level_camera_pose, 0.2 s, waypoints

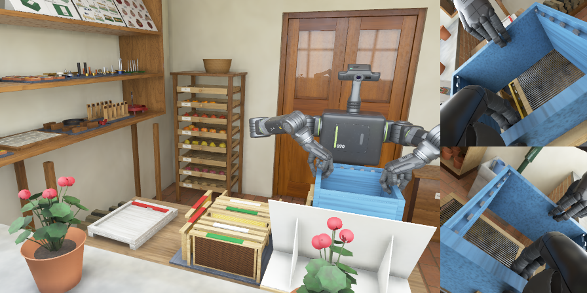R 377 424 1114, 0 100 1, 94 0 -33, 12, tips 13 33 124, 18 59 125, 1 60 125, -10 41 57, -22 40 52. L 587 424 976, 0 100 1, 94 0 -33, 12, tips 16 -33 124, 25 -60 126, 7 -60 125, -10 -41 57, -22 -41 52. Base. Camera 785, 0 27 96, 100 -1 0
R594606529500600501594500467012t500500500i500500500m500500500r500500500l500500500 L647606494500600501594500467012t500500500i500500500m500500500r500500500l500500500 B500500500

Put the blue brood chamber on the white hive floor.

R595605528500600500594500466000t505537481i502479491m504480490r499501499l500501499 L647605493501600500594500467000t504462480i495521491m498519489r500499499
